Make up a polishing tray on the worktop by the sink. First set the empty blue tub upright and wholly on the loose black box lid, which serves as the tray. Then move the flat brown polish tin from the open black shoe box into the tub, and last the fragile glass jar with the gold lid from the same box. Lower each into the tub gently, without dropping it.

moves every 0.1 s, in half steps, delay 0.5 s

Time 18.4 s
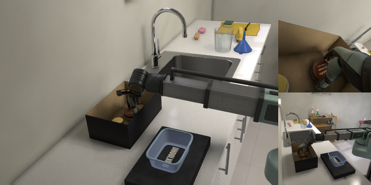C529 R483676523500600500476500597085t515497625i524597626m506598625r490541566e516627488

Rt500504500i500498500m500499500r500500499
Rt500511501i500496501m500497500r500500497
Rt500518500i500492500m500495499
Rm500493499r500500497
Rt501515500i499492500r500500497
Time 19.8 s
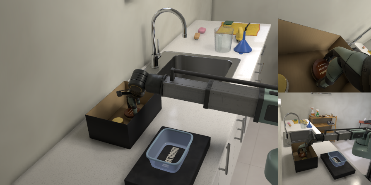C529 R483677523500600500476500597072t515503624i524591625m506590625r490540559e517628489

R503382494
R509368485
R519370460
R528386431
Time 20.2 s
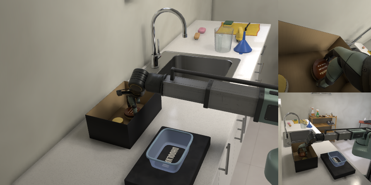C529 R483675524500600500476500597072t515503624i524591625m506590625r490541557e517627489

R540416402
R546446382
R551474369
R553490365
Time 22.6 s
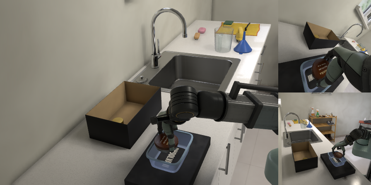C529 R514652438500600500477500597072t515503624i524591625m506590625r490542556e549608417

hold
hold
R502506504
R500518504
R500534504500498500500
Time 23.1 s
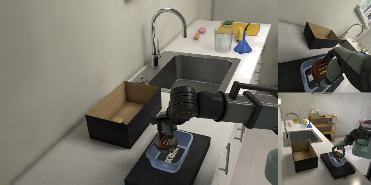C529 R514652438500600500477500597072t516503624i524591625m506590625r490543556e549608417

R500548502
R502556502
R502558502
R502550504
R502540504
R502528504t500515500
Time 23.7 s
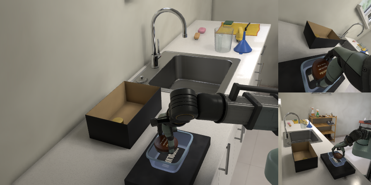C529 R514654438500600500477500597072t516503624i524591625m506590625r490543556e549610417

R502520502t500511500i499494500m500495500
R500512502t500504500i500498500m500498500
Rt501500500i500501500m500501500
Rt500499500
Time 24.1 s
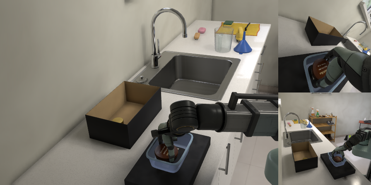C529 R514664438500600500476500597072t516503624i524591625m506590625r490543556e549618417

Ri500501500m500501500
Rt500499500i500501500m500501500
Rt500498500i500503500m500503500
Rt500497500m500503500
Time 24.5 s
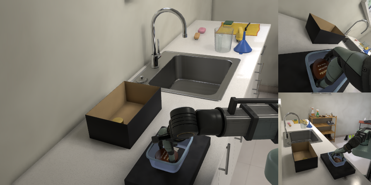C529 R514668438500600500476500597073t516502624i524591625m506590625r490543556e549621417

Rt500498500m500503500r500499501
Rt500500501r500499505
Rt500501500r500499505
Rr500499504
Rr500499503
Rr500499503
Rr500499503
Rr500499503
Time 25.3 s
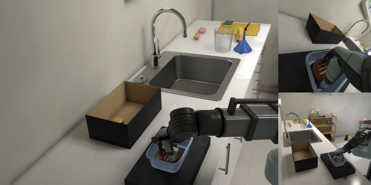C529 R514668438500600500476500597082t516498624i524595625m506595625r490542558e549622417

hold
R502490502
R502478502
R502458502
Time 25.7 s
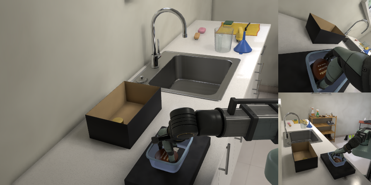C529 R514668438500600500476500597081t516499624i524595625m506595625r490541563e549622417

R502438504
R495420512t499504500i500495500m500496500
R482410526500498500500t499508500i500492500m500493500
R462414549500496500500t500506500m500490500
R440430577t500505500i500494500m500495500
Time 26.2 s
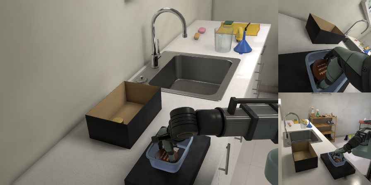C529 R514667438500600500476500597081t516499624i524595625m506595625r490540566e549621417

R422450601500496500500t500505500i500495500m500495500
R411468614500496500500t500502500i500498500m500499500
R406480619500496500500t500507500i500497500m500496500r500500499
R406490619500496500500t500502500i500499500m500498500r500500501
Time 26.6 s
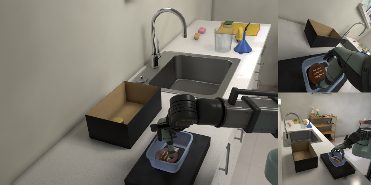C529 R513656440500600500476500597073t515503624i524590625m506591625r490540566e548612418

R406496621t500504500i500497500m500498500r500501500
R406502621502496500500t500499500i500500501r500500501
R408512618
R408522618502496502500i500501500
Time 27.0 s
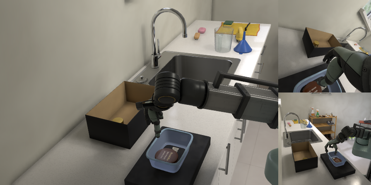C529 R500646455500600500473500596060t515509624i524584625m506585625r490540566e534602433

R413538610500496502500
R424554597500494502500m500501500
R444564571
R468558545
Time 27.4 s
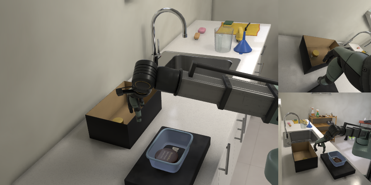C529 R487646472501600499472501596055t515512624i524582625m506582625r490540566e522601445

R486542521
R497522508
hold
hold
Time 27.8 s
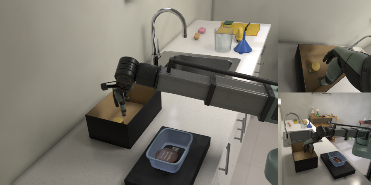C529 R472651490501600500470501595057t515511624i524583625m506582625r490540566e508605461

R502498502500498500500
hold
hold
hold
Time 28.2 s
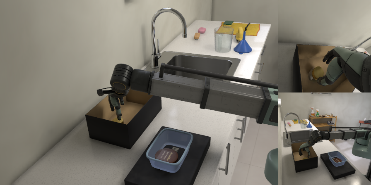C529 R468659496500600500468500595057t515511624i524583625m506583625r490540566e505613466

hold
hold
R502498500
hold
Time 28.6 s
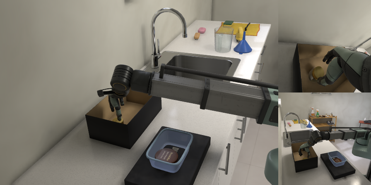C529 R468660496500600500468500595057t515511624i524583625m506583625r490540566e505613466

hold
R502508500
R500520500500500502500
R500536500
R500546500t500502500i500498500m500499500
R502544502t500505500i500495500m500495500
R502536502t500505500i500495500
R502520502t500505500i500495500m500495500
Rt500504500i500495500m500495500
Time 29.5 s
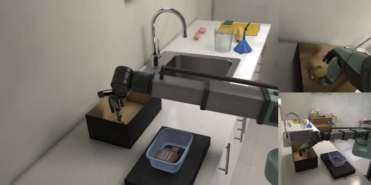C529 R468661495500600500468500595057t515511624i524583625m506583625r490540566e505614466

Rt500504500m500495500
Rt500502500i500499500m500499500r500500499
Rt500507499i500497499m500498499r500501498
Rt501512498i499494499m500495499r500500497
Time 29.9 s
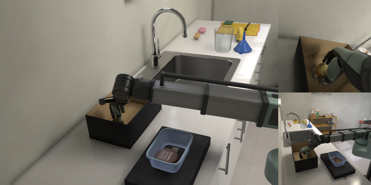C529 R468669495500600500468500595047t515516624i524578625m506578625r490540566e505621465

Rt501513498m500494499r500500497
Rt501513497i499493499m500493498r500500497
Rt501513498i499492499m500493498r500500497
Rt501513498m500492498r500500497
Rr500500497
hold
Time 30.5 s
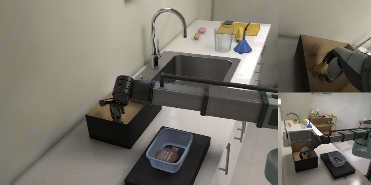C529 R468669495500600500468500595039t515520624i524574625m506575625r490540564e505621465

Ri500493499m500494499r500501497
hold
R502492502
R502480502t500514497m500493498r500501499
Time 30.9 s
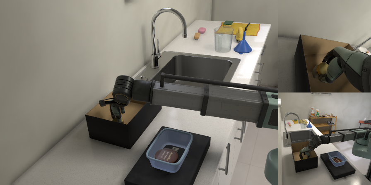C529 R468669495500600500468500595039t515520624i523573625m506574625r490540560e505621465

R502458502
R500430502
R502402500500498500500
R506378497500496500500
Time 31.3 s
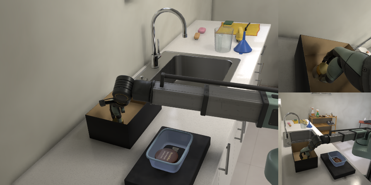C529 R468669495500600500468500595039t515520624i524573625m506574625r490541557e505621465

R521372486500494500500
R540374472500494500500
R564396454500494500500
R587424438500494500500
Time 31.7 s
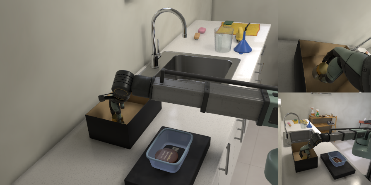C529 R468660495499600500468500595039t515520624i524573625m506574625r490542556e505613465

R602454427500494500500t502514498r500501499
R612476420500494498500
R613490418500494498500
R613496418500494498500
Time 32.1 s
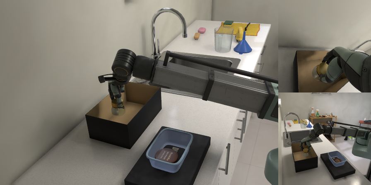C529 R473640491499600500464500593039t515520624i524573625m506574625r490542556e510597462

R613500418500494500500
R613498418498494500500
R613502418498494500500
R613506418
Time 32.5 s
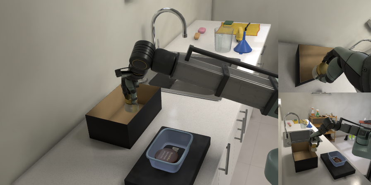C529 R487635480499600500462499592039t515520624i524573625m506574625r490543555e523593455

R608518422500496498500
R594534432500494498500
R572542450
R546544470498494498500
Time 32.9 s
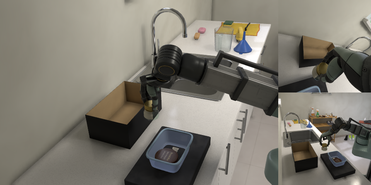C529 R505635467499600501459499591039t515520625i524573625m506574625r490543555e541594443

R523532488
hold
R502506502
hold
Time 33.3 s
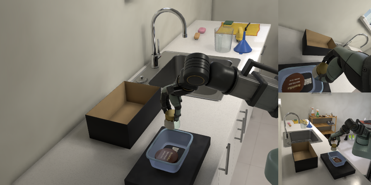C529 R522638454500600501456499590039t515520625i524573625m506574625r490543555e559597433

hold
hold
R504510504500500502500
R504522504
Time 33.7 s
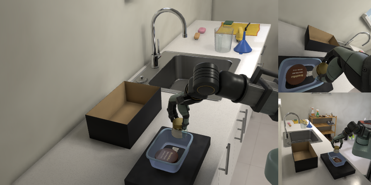C529 R526644451500600500454500589039t515520625i524573625m506574625r490543555e565602430

R506540503
R504548504
R502550504
R500544502
R498534502
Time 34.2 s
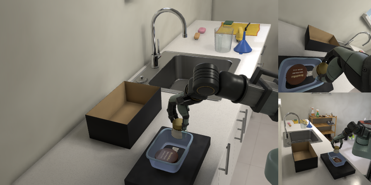C529 R526645451500600500454500589039t515520625i524573625m506574625r490543555e566604430

R496528500
R494524501
R492522501
R492520501
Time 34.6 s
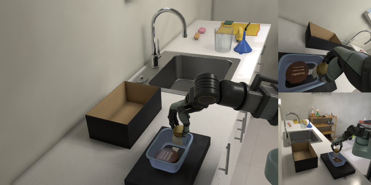C529 R526652451500600500454500589039t515520625i524573625m506574625r490543555e566609430

R492516501
R494510501
hold
hold
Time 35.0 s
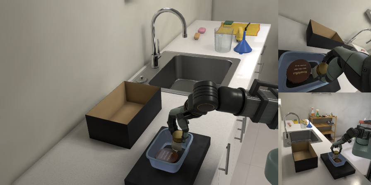C529 R525658451500600500454500589039t515520625i524573625m506574625r490543555e566614430

hold
Rt501507499i499496499m500497499
Rt500499500i500499500m500499500
Ri500501500m500501500
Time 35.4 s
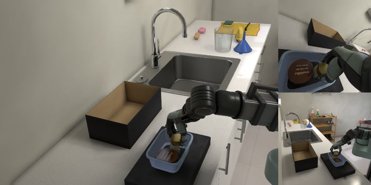C529 R524660451500600500454500589039t515520625i524573625m506574625r490543555e565616430

hold
Rt500499500i500501500m500501500
Ri500502500m500501500
Rt500495500i500505500m500505500r500500501
Ri500505500m500506500r500498505
Rm500504500r500497506
Rt500499500m500501500r500497507
R502492504r500499506
R502482504
R502462504t500497500i499503500m500503500
R502440502t500494500i499507500m500506500
